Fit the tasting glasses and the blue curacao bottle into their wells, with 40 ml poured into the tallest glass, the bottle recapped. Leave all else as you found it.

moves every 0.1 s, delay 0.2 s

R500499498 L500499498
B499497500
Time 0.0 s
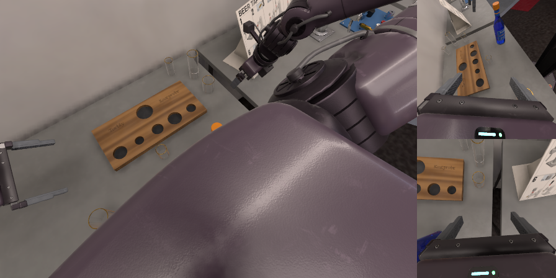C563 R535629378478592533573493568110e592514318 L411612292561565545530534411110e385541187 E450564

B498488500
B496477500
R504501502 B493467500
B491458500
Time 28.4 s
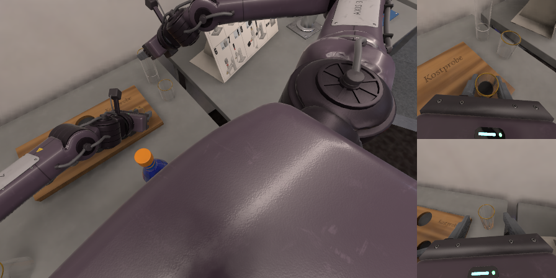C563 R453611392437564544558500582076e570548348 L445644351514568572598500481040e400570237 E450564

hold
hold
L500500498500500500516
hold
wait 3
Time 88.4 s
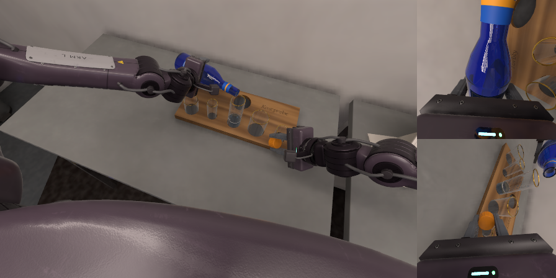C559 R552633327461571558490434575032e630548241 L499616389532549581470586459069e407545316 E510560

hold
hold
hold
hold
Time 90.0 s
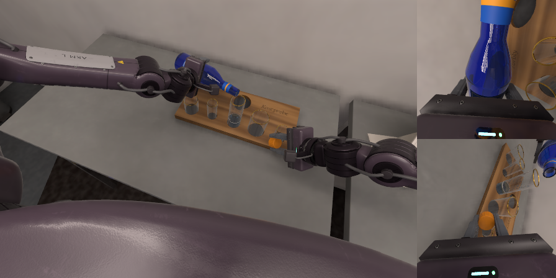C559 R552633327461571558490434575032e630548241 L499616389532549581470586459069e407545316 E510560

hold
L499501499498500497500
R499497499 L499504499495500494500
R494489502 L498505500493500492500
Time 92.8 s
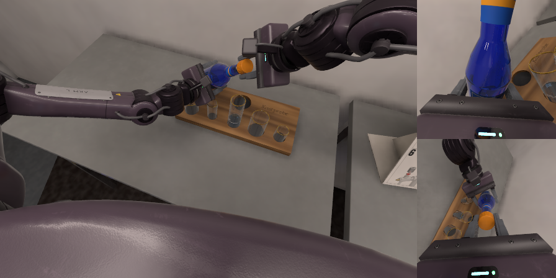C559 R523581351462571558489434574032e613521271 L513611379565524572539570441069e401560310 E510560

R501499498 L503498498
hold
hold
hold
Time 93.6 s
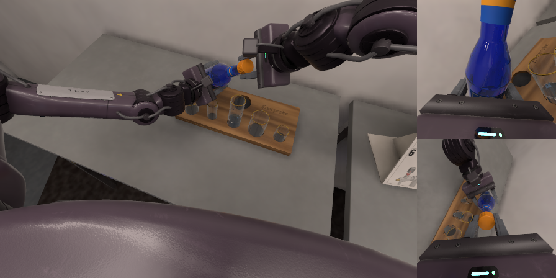C559 R523581351462571558489434574032e613521271 L513611379565524572539570441069e401560310 E510560

hold
hold
R500500499
R500501500
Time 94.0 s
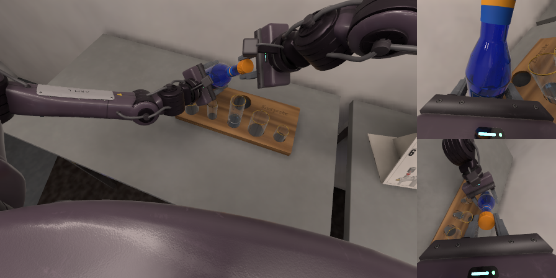C559 R523581351462571558489434574032e613521271 L513611379565524572539570441069e401560310 E510560

R500503501
R499504502
R498504502
R498503502
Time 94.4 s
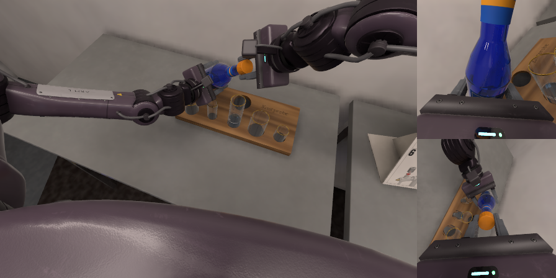C559 R523583352462571558489434574032e612521272 L513611379565524572539570441069e401560310 E510560

R498503501
R498503501
R498503502
R498503502
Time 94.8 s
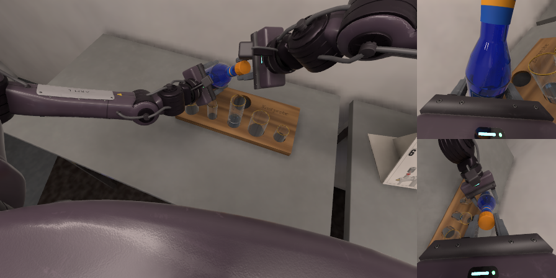C559 R522585354462571558489434574032e611522274 L513611379565524572539570441069e401560310 E510560

R498503501
R498503501
hold
hold
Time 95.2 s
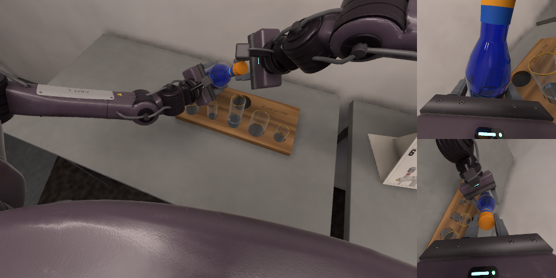C559 R521586355461571558490434574032e611523275 L513611380565524572539570441069e401560310 E510560

hold
hold
R500501499498502502500
R500500499491516513500
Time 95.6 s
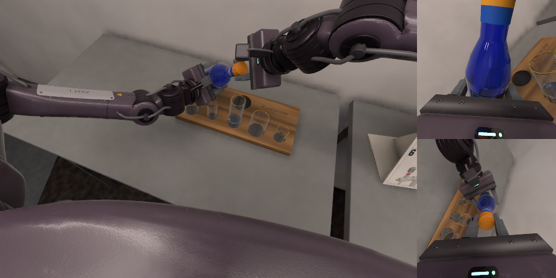C559 R521586355461571558490434574032e611523275 L513611380565524572539570441069e401560310 E510560

R500500499483530524500
R500501499479536529500e500510505 L501497497501500500500
R500500500478538531500
R500500499478539531500
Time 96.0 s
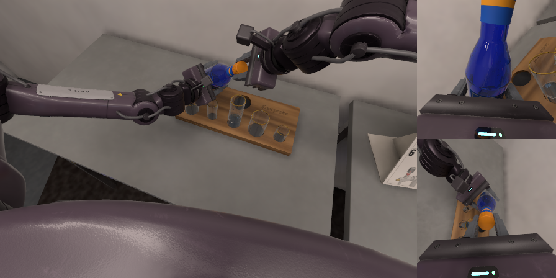C559 R521586355461571558546460580032e612527276 L513612380565525572540570440069e401560310 E510560

R500500499478539531500
R500500500478539531500
R500500500478538531500
R500500500479538531500e500512503
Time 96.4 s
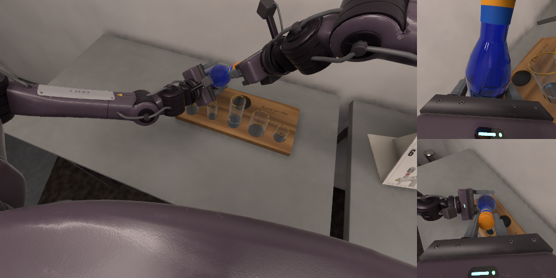C559 R521586355461571558590516541032e613532277 L513612380564525572540570440069e401560310 E510560

R500500500478539531500
R501499500478539531500 L501496497
R501499500478539531500
R501500500478539531500e500511502
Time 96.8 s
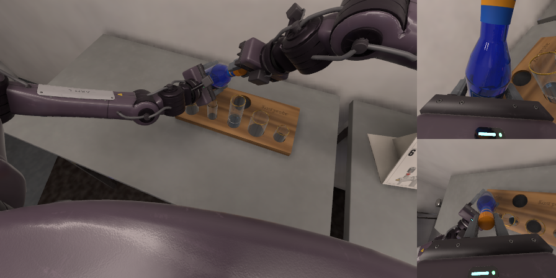C559 R521586355461571558581557485032e613537278 L513611380564525572540570441069e401560310 E510560

R501500499479539531500
R501500499479539531500
R501500500478539531500
R501500500478539531500e497511503
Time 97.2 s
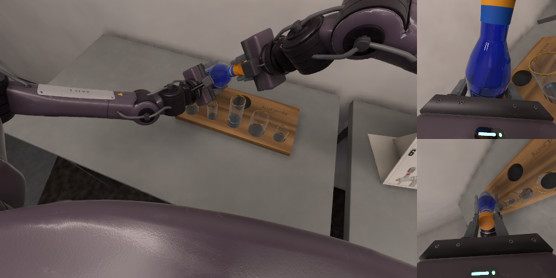C559 R521586355461571559522569431032e613542278 L513611380564525572539571441069e402560311 E510560

R501500500478539531500
R501500499478539531500
R501500499480536529515e499510502
R501501499488523518511
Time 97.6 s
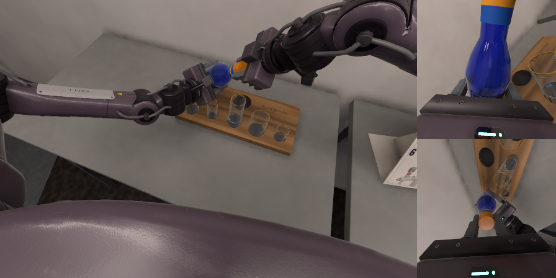C559 R521585355461571558442530424032e612547279 L513611379564525572539571441069e401560310 E510560

hold
hold
hold
hold
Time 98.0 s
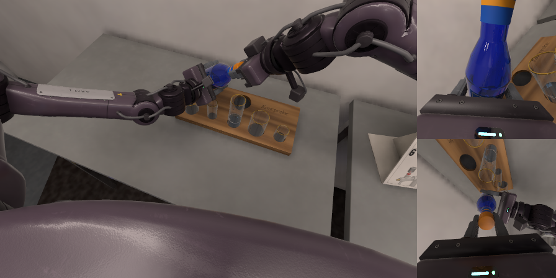C559 R521586355461571559430519431043e612548279 L513610379565524572539570441069e401560310 E510560

R500499498501498498500
R500498498509484487500
R500498499517469475500
R501499498521463470500
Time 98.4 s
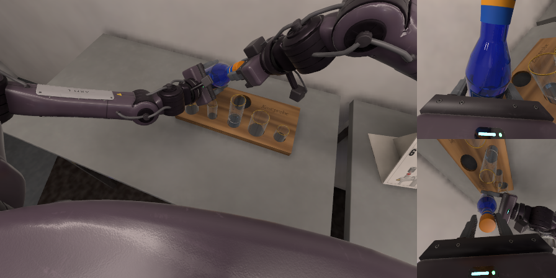C559 R521586355461571559440529425043e612547279 L513610379565524572539570441069e401560310 E510560

R500499498522462470500e501487499
R500499498521462470500
R500498498521462469500
R500499499522462469500
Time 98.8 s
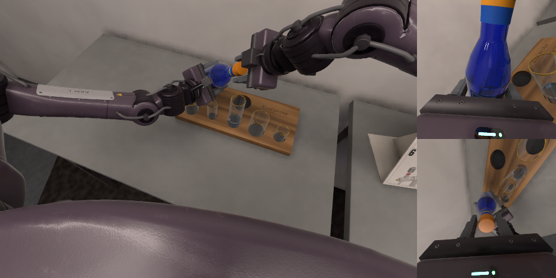C559 R521586355461571558519568429043e613542278 L513611379565524572539570441069e401560310 E510560

R500499499522461470500
R501500498521462470500
R500499498522462469500e499487499
R500499498522462469500
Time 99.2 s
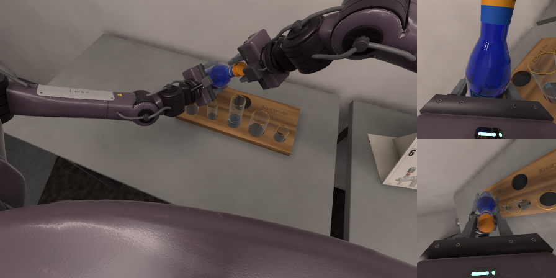C559 R521587355461571558579559482043e613538278 L513611379565524572539570441069e401560310 E510560

R500498498521462470500
R500499498521462470500
R500499499522462469500
R500499499522462469500e497486499
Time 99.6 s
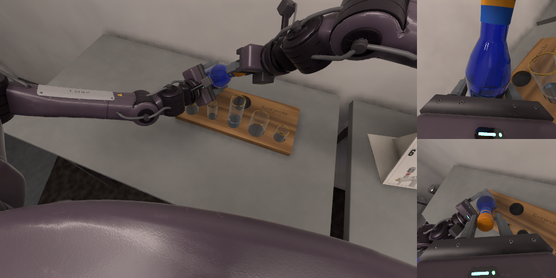C559 R521586355461571558590519539043e613533277 L513611379565524572539570441069e401560310 E510560

R500499498521462469500
R500499498521462469500
R500499498520464472500
R501499498512478483500
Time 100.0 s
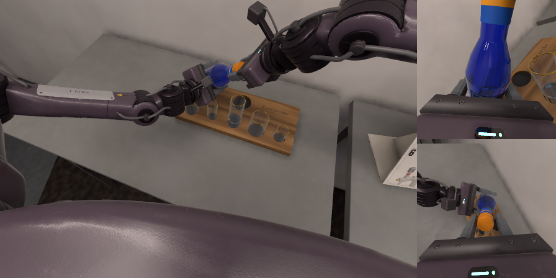C559 R521586355461572558549462579043e611527276 L513611379565524572539570441069e401560310 E510560

R501499499504493494500
hold
R501499499500500501460
R501499498500500501460
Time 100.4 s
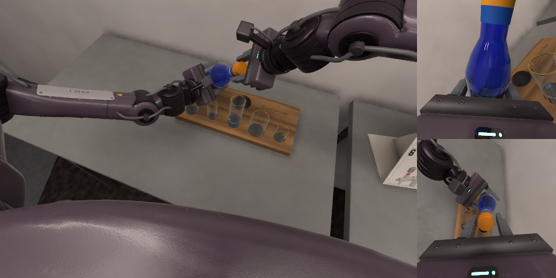C559 R521586355461572558525448582043e611525276 L513611379565524572539570441069e401560310 E510560

R500499498500500500460
hold
hold
R501499499500501500467
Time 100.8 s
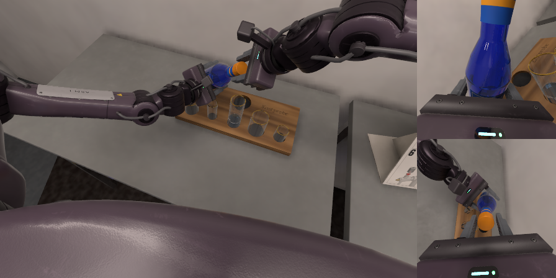C559 R521586355461572558525448582033e611526276 L513611379565524572540570441069e401560310 E510560

R501499499499503502500
R501499499491516513500
R501499499483531525500
R500499499480537530500e501510503
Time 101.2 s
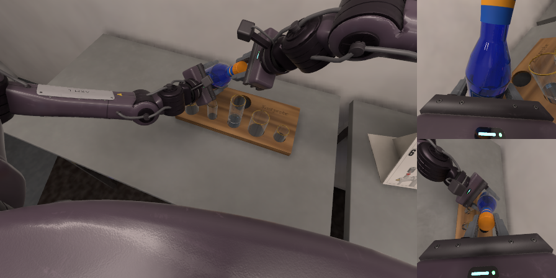C559 R521586355461572557546461580032e612527276 L513611379565524572540570441069e401560310 E510560

R500499499479539530500
R500499499479539530500
R500499499479538530500
R501499499479538530500
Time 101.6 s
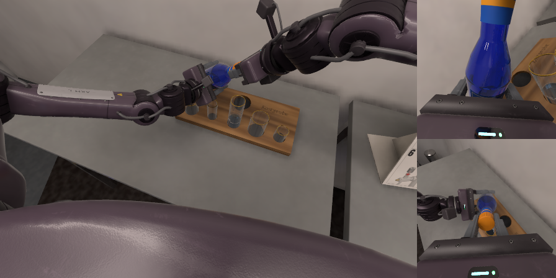C559 R520587355460571558587509548032e612532277 L513611379565524572540570440069e401560310 E510560

R501499499479539530500
R501499499479539531500e499510503
R501499499478538530500
R501499499478538530500
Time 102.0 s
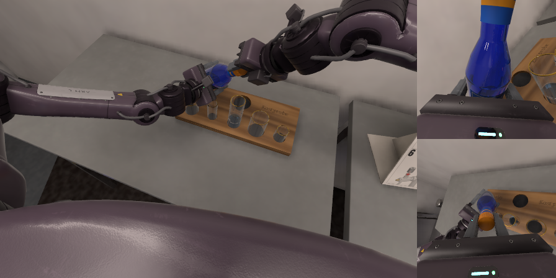C559 R520587355460571558580558485032e613538278 L513611379565525572540570441069e401560310 E510560

R501500499478539530500
R501500499478538530500
R501500499479538530500e498509503
R501500498478538530500
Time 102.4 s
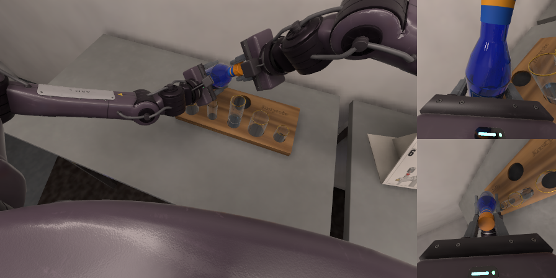C559 R520587356460571558522569431032e613543278 L513611379564525572539570441069e402560311 E510560

R501500498478538530500
R501500498479537529500
R501500498480535528500
R500499498483530524500
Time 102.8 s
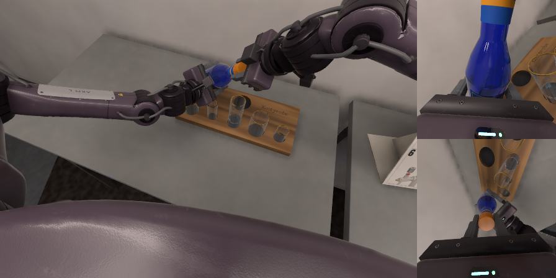C559 R521587356461571559450537422032e612548279 L514611379565525572539570441069e402560311 E510560

R500499498486524519500e498505503
R500499498491514512500
hold
R501499499
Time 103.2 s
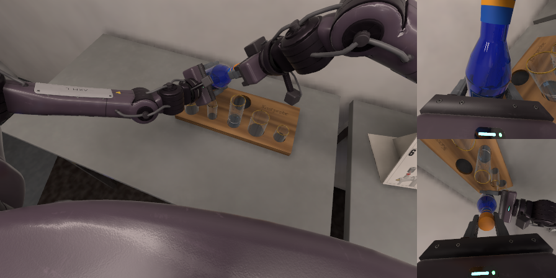C559 R520586355461572558421507439033e611549280 L513611379566527570536570439069e401559310 E510560

R501499499499503503500
hold
hold
hold
